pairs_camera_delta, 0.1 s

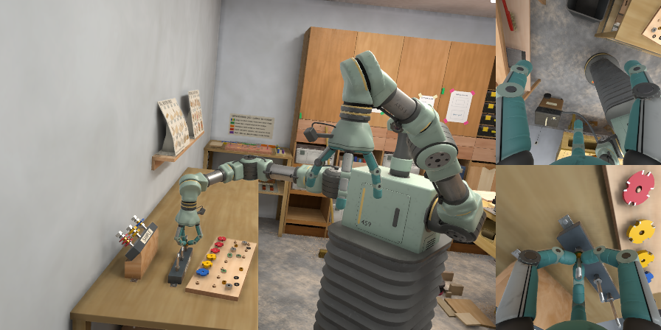R -242 310 1504, -10 97 22, 47 24 -85, 9, tips 0 -12 132, 12 6 132, -10 6 131. L 197 56 800, -10 97 22, -69 -23 69, 142, tips 0 82 147, 71 -41 147, -71 -41 147. Base. Camera 711, 10 -97 -22

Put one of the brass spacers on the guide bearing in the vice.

R: position x=-1 y=+4 z=+1 grip=-9 thumb thumb_x=+0 thumb_y=+10 thumb_z=-8 index index_x=-15 index_y=-9 index_z=-13 middle middle_x=+12 middle_y=-6 middle_z=-9 | L: position x=+0 y=+0 z=+0 | base forward=+0 left=+0 turn_left=+0.0
